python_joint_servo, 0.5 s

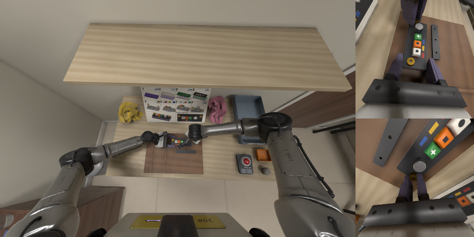R joints 62 26 -115 99 -125 61 -49, 376 -94 47, 0 0 -100, 67 74 0, 14. L joints 33 35 -85 86 -59 26 -94, 360 38 33, -4 -87 -50, -100 4 1, 52. Torso joints 488. Base. Head 0 69. Camera 216 0 831, 36 0 -93, 0 -100 0
right.servo_j([1.089, 0.446, -2.008, 1.735, -2.184, 1.070, -0.857])
right.gripper.move(0.014)
left.servo_j([0.578, 0.607, -1.489, 1.503, -1.024, 0.461, -1.646])
left.gripper.move(0.052)
torso.move(0.488)
base.move(0.000, 0.000, 0.000)
head.move(-0.001, 1.200)

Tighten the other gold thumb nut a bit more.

right.servo_j([1.021, 0.476, -1.918, 1.746, -2.222, 1.133, -0.502])
right.gripper.move(0.000)
left.servo_j([0.577, 0.608, -1.488, 1.504, -1.025, 0.457, -1.646])
left.gripper.move(0.042)
head.move(-0.003, 1.200)
